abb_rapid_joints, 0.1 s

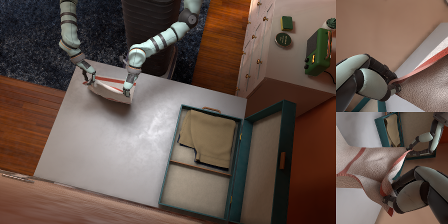R joints 47 25 -36 54 87 -49 -75, 633 -140 262, 57 -5 -82, 10 100 1, 0, tips 14 38 102, 18 50 106, 4 45 105. L joints 51 14 -50 58 20 -59 77, 634 62 262, 26 0 -97, -97 1 -26, 0, tips 13 -38 103, 18 -47 106, 3 -43 103. Torso joints 455. Base. Camera 1087 303 1495, -32 -2 -95, -26 96 7
T_ROB_R: MoveAbsJ [47.0,25.0,-35.8,53.8,87.4,-49.1,-74.9], vmax, fine, tool0;
T_ROB_R: g_MoveTo 0.0;
T_ROB_R: Set_thumb [14.1,37.8,102.3];
T_ROB_R: Set_index [17.5,49.5,105.9];
T_ROB_R: Set_middle [4.2,45.1,104.8];
T_ROB_L: MoveAbsJ [51.2,14.1,-50.0,57.9,20.0,-59.5,76.7], vmax, fine, tool0;
T_ROB_L: g_MoveTo 0.0;
T_ROB_L: Set_thumb [13.4,-37.7,102.5];
T_ROB_L: Set_index [18.0,-47.1,105.6];
T_ROB_L: Set_middle [3.2,-43.4,103.5];
Set_torso [454.8];
Set_base [0.0,0.0,0.0];

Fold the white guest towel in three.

T_ROB_R: MoveAbsJ [47.4,26.1,-36.6,55.5,87.4,-49.5,-73.0], vmax, fine, tool0;
T_ROB_R: Set_thumb [17.1,61.5,89.1];
T_ROB_R: Set_index [16.4,26.0,94.6];
T_ROB_R: Set_middle [4.3,36.1,99.8];
T_ROB_L: MoveAbsJ [51.9,15.2,-50.8,59.6,21.8,-60.9,77.4], vmax, fine, tool0;
T_ROB_L: Set_thumb [16.7,-62.1,88.3];
T_ROB_L: Set_index [16.3,-25.7,94.9];
T_ROB_L: Set_middle [4.1,-37.5,100.4];
Set_torso [446.4];
